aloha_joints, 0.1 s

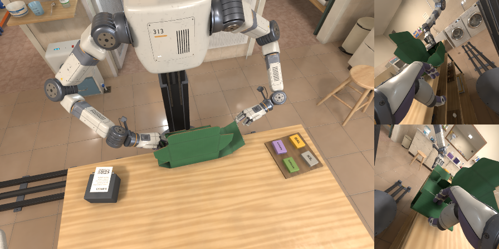R joints 0 53 -40 114 89 -48 -72, 298 -135 881, 0 26 -97, -1 97 26, 44, tips 15 18 125, 24 77 126, 6 77 126, -10 40 66, -22 39 60. L joints -38 48 0 92 122 -63 -118, 225 307 828, 10 -43 -90, -20 88 -44, 58, tips 15 -10 125, 23 -83 125, 7 -83 126, -10 -41 66, -21 -39 60. Torso joints 846. Base. Camera 804 -64 1762, -56 8 -82, 19 98 -4
[-0.656, 0.845, 0.004, 1.613, 2.130, -1.102, -2.068, 0.60, 0.015, -0.010, 0.125, 0.023, -0.083, 0.125, 0.007, -0.083, 0.126, -0.010, -0.041, 0.066, -0.021, -0.039, 0.060, -0.007, 0.928, -0.695, 1.986, 1.554, -0.836, -1.259, 0.45, 0.015, 0.018, 0.125, 0.024, 0.077, 0.126, 0.006, 0.077, 0.126, -0.010, 0.040, 0.066, -0.022, 0.039, 0.060, 0.846, 0.000, 0.000, 0.000]

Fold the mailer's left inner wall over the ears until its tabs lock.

[-0.655, 0.847, 0.003, 1.613, 2.130, -1.102, -2.066, 0.60, 0.015, -0.010, 0.125, 0.023, -0.083, 0.125, 0.007, -0.084, 0.125, -0.010, -0.041, 0.066, -0.021, -0.039, 0.059, -0.002, 0.918, -0.711, 1.973, 1.517, -0.839, -1.240, 0.47, 0.015, 0.018, 0.125, 0.025, 0.081, 0.126, 0.006, 0.075, 0.126, -0.010, 0.040, 0.066, -0.022, 0.039, 0.059, 0.845, 0.000, 0.000, 0.000]
